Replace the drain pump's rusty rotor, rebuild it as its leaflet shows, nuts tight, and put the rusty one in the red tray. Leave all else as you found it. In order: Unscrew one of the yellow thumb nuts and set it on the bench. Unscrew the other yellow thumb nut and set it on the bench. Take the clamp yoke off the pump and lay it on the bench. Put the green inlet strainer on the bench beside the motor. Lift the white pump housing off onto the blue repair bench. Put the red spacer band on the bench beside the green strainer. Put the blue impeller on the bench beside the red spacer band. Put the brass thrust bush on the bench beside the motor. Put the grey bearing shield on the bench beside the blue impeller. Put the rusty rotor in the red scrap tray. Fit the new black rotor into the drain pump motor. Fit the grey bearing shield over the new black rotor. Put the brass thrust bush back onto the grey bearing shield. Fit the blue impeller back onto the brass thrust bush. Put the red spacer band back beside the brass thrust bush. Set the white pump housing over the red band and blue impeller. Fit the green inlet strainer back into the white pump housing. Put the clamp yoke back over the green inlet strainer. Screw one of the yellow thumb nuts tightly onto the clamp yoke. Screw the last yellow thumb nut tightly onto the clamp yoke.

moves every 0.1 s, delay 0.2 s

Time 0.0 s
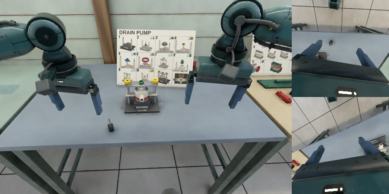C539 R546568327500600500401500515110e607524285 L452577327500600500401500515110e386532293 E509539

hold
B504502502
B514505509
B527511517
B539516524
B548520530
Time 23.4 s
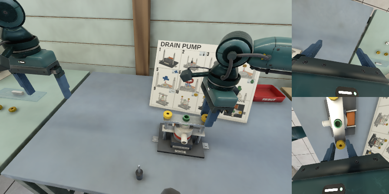C539 R547583325500600500515500599034e609524283 L428568335500600500401500515110e379534283 E509539

R500499500500556501500
R500500500500556500500
R500500500500556500500e498492499
R500500500500555500500
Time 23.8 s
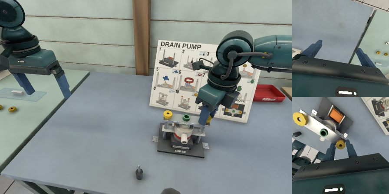C539 R547582325500600500584500555034e608521283 L428568335500600500401500515110e379534283 E509539

R500500500500555500500
R500500500499555500500e497491499
R500500500500556500500
R500500500500555500500
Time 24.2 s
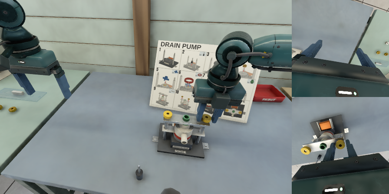C539 R547583325500600500597500475034e607518282 L428568335500600500401500515110e379534283 E509539

R500500500500555500500
R500499501500555500500e496489498
R500500500500556500500
R500500500500556500500
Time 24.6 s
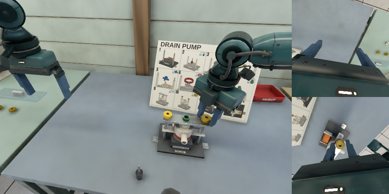C539 R547583325500600500547500412034e606515282 L428569335500600500401500515110e379534283 E509539

R500500500500548500466
R500500500500509500500
R500500500500468500500
R500500499500448500500e503507501
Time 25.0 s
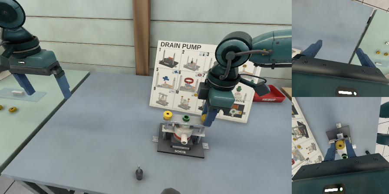C539 R547583325500600501478501402027e604510281 L428569335500600500401500515110e379534283 E509539

R500500499500444500500
R500500499500445500500
R500500499500445500500
R500500499500444500500
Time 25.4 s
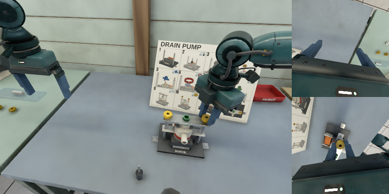C539 R547583325500600501551500414026e606513281 L428569335500600500401500515110e379534283 E509539

R500500499500444500500e502507501
R500500499500444500500
R500500499500445500500
R500500499500445500500
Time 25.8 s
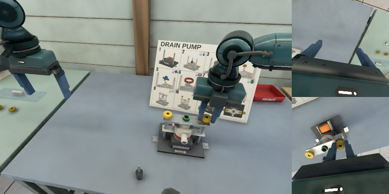C539 R547582325500600500598500480026e607517282 L428568335500600500401500515110e379534283 E509539

R500500499500444500500
R500500499500445500500e501504501
R500500499500444500500
R500500499500445500500
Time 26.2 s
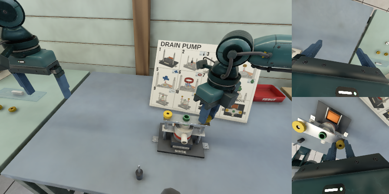C539 R547582325500600500580500559026e608521283 L428568335500600500401500515110e379534283 E509539

R500500499500445500500
R500500499500445500500
R500500499500444500500e501504500
R500500499500444500500
